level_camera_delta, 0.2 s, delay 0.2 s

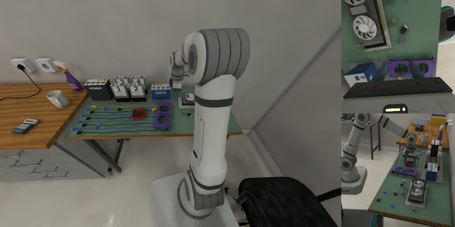R 38 449 583, 0 100 1, -5 1 -100, 60. Camera 590, 0 72 69, 100 0 0

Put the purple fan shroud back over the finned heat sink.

R421541452499505501500
